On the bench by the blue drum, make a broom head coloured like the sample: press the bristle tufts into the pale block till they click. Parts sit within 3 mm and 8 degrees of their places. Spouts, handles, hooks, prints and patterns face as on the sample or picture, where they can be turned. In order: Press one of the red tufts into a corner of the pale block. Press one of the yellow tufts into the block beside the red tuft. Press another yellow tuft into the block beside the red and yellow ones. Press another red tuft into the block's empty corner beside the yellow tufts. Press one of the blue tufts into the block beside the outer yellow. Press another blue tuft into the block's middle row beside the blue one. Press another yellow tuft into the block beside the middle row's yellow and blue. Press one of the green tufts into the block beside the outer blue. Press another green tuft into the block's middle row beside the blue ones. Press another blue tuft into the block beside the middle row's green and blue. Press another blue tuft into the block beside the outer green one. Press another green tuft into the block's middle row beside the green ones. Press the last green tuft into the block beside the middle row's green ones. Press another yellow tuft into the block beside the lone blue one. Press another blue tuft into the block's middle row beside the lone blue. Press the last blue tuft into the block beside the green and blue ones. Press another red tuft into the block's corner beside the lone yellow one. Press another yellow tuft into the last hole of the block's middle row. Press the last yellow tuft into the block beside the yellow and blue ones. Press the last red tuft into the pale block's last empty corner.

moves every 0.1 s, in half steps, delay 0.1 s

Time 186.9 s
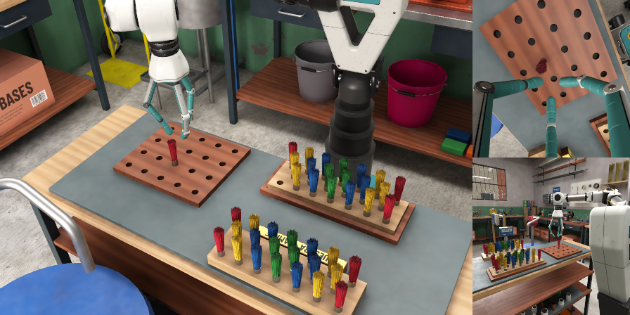C539 R456670485501600500600499496029t500479699i518510699m482511699e442594573

R488524508
hold
R502504502500500502500
hold
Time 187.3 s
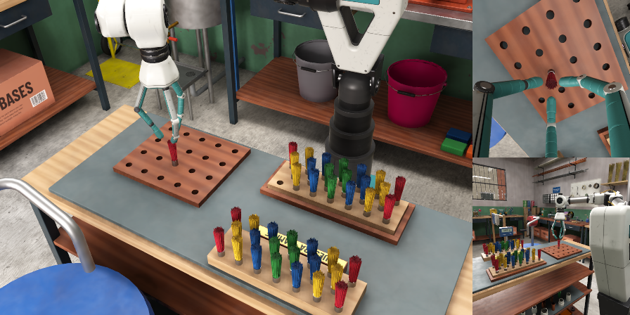C539 R451675487500600500600500496029t500479699i518510699m482511699e441596575

hold
hold
R504508501
R504520501
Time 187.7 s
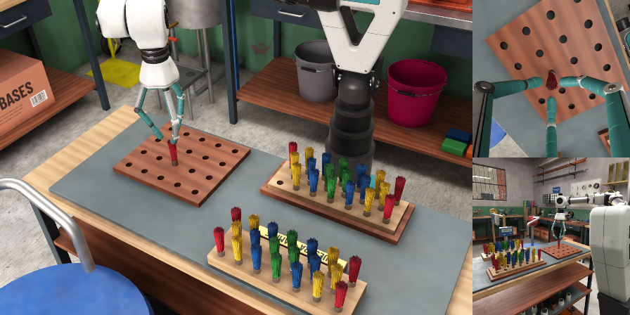C539 R451675487500600500600500496029t500479699i518510699m482511699e441596575

R504530501
R504532501t500502500i498499500m502498500
R502526500t500505500i496498500m504497500
R502518500
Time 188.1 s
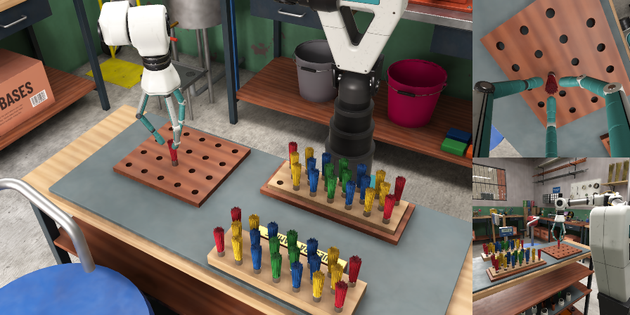C539 R451680487500600500600500496027t500480699i517510699m483510699e440598575

Rt500505500i496498500m504498500
R504504503t500505500i496498500m504498500
R504498503t500504499i495497499m505497499
R504494501t500511496i485491494m515491494
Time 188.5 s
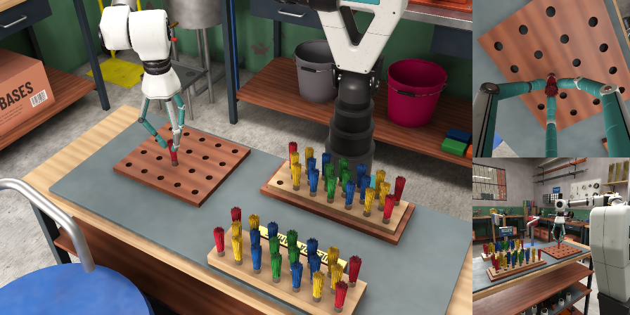C539 R451682487500600500600500496018t500485700i513508700m487508700e440599575

R504482501t500518492i476486488m525486488
R504466501t500520492i474485487m527485487
R508440500e508474502
R517420495t500518493m525484488e511468496
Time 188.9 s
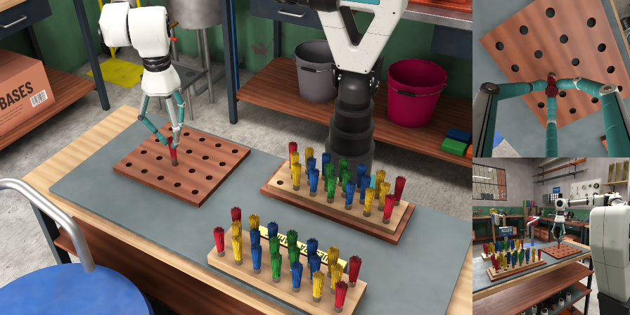C539 R452678487500600500600500496014t500487698i512507699m489507699e440597575

R551418481e517464477
R588432468e521468455
R618456458500500498500e526468440
R634476451e530470430
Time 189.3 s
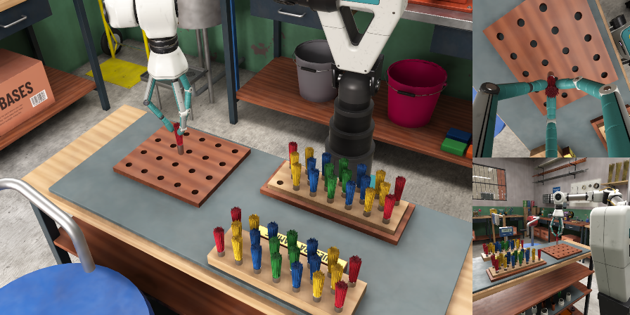C539 R462667483500600500600500496014t500487698i512507699m488507699e444591570

R640488450
R642494450500500498500
R643498448501500496500
R643500448
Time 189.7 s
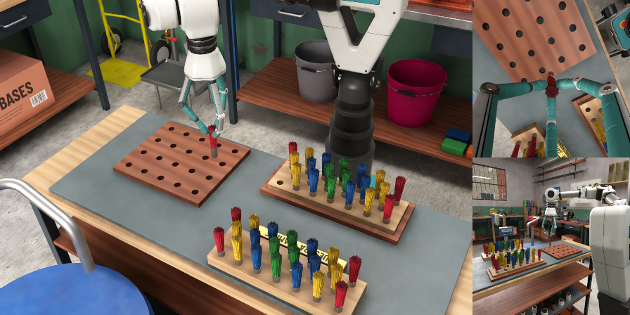C539 R480666476501600500600499496014t500487698i512507699m488507699e448587560

R643502448
R640506450e556488413
R627518456498500498500e554492421
R607528464
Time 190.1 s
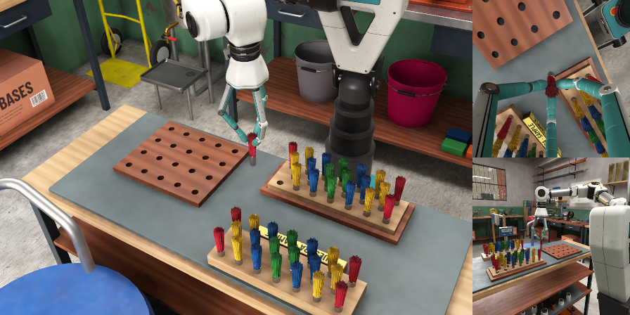C539 R505667466502600501600498496014t500487698i512507699m488507699e459584542

R576536474
R548536485
R524526492
Ri474486488
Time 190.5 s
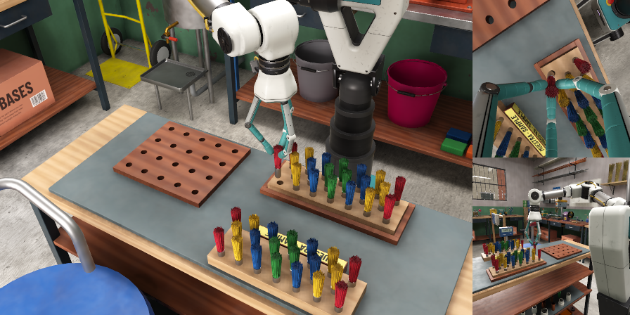C539 R514673463503600500600497496014t500487698i512507699m488507699e463585536

hold
hold
hold
R504504501
R504510501
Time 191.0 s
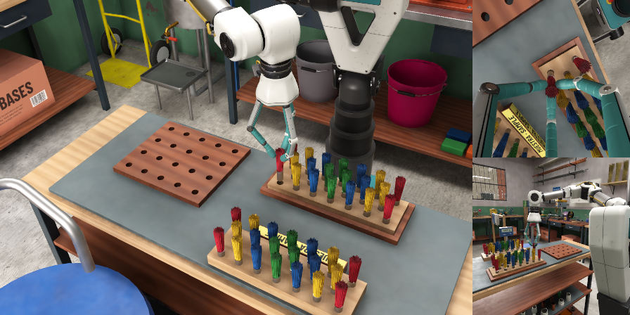C539 R515673463503600500600497496014t500487698i512507699m488507699e463586535

R504514501
R502518502
R502522502
R502528502
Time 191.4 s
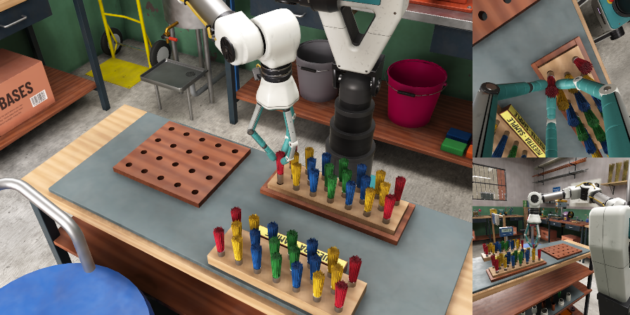C539 R515676463503600500600497496014t500487698i512507699m488507699e463587535

R502528500
R502528500
R504524501t500517494m526484487
R504526501
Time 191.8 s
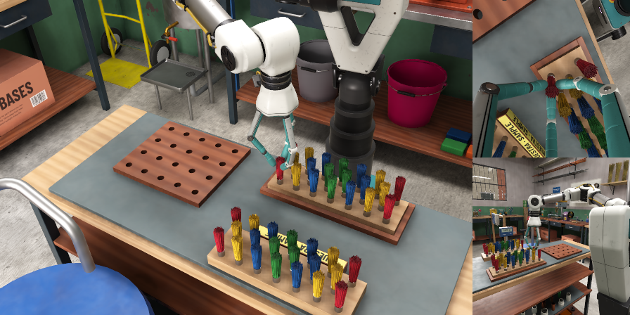C539 R515680463503600500600497496014t500487698i511507698m488507698e462589534

R502526500500500500500
Rt500519493i475486489m525486489
hold
hold
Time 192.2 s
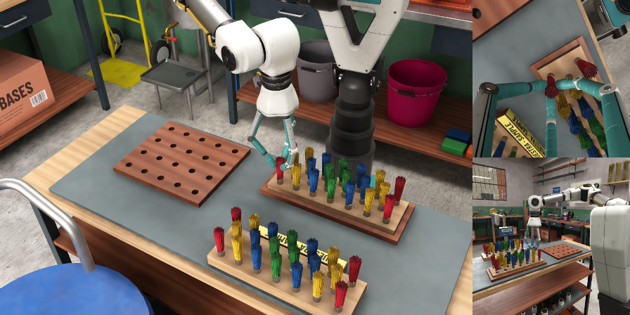C539 R515680462503600499600497495013t500487697i512507698m489507698e462589534

R502512500t500514495i481489492m519489492
R502502502t500505499i493496498m507496498
R502500502t500499500i500500501m499500500
R502498502t500499500i501500500m499500500
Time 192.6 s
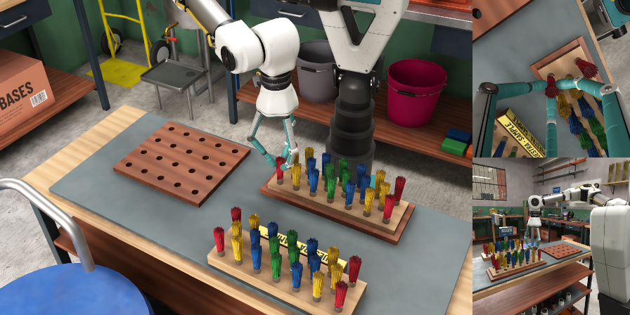C539 R515680462503600499600497495016t500486698i513507698m488507698e462589534

R504496503t500498500i501501500m499500500
R504488501t500498500i501501499m499501500
R504478501t500497500i502501500m498501500
R504466501t500498500
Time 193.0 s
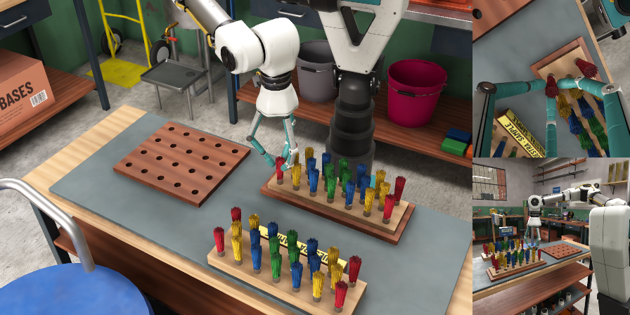C539 R515679462503600500600497496020t500484698i514509698m486508698e462589534

R504446503t500499500
R502428502t500498501i502501501m498501501
R502408500i502501501m497502501
R502396500t500497502i503501501
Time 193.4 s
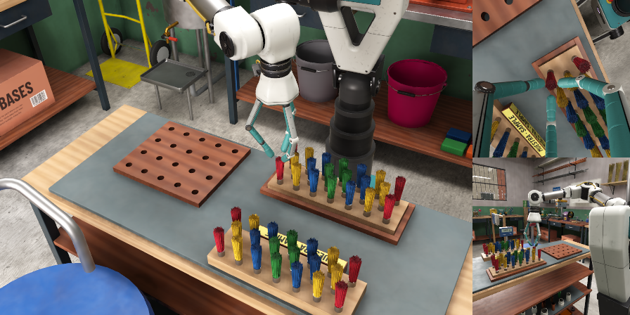C539 R515669463503600499600497495025t500481698i516510699m484510699e463585536

R504396501t500498501e513460515
R504406501e513462515
R504424501t500499500m499500500
R504444501i500501500
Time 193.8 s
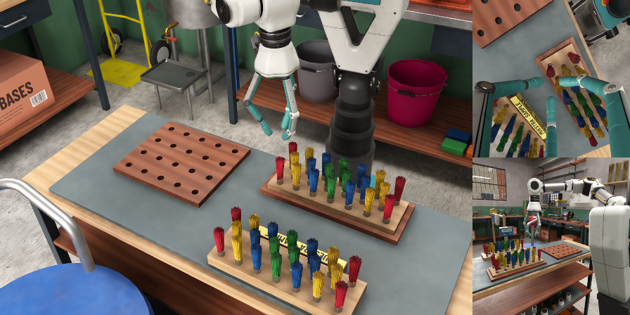C539 R515655462503600499600497496029t500479699i518510699m482511699e465579539

R504466501
hold
hold
hold
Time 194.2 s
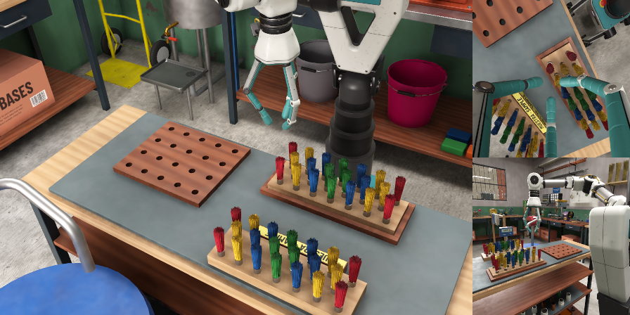C539 R515651462503600499600497496030t500478700i518511699m481510699e466577539

hold
R502498502
hold
hold
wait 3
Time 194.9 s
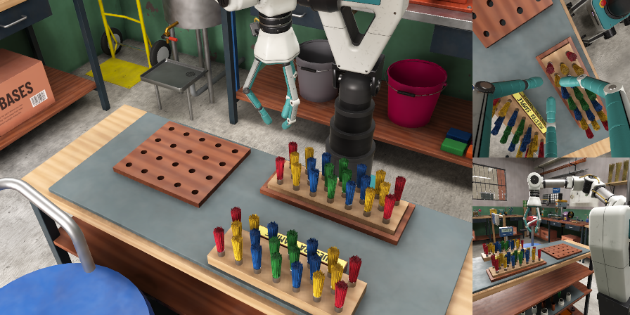C539 R515650463503600500600497496030t500478700i518511699m481510699e466577539

hold
hold
hold
hold
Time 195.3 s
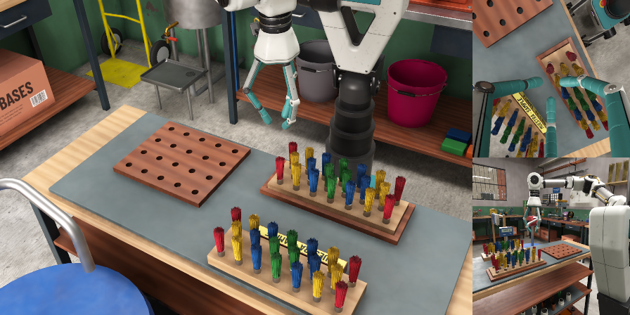C539 R515650463503600500600497496030t500478700i518511699m481510699e466577539

hold
hold
hold
hold
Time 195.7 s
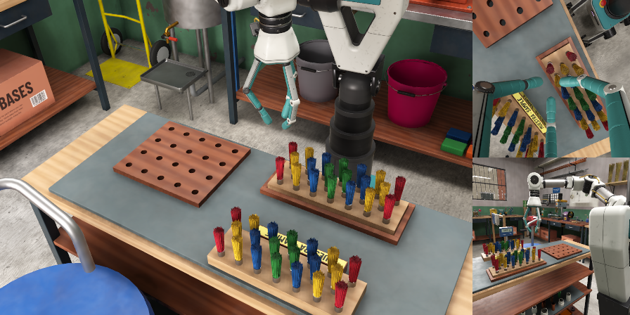C539 R515650463503600500600497496030t500478700i518511699m481510699e466577539

done
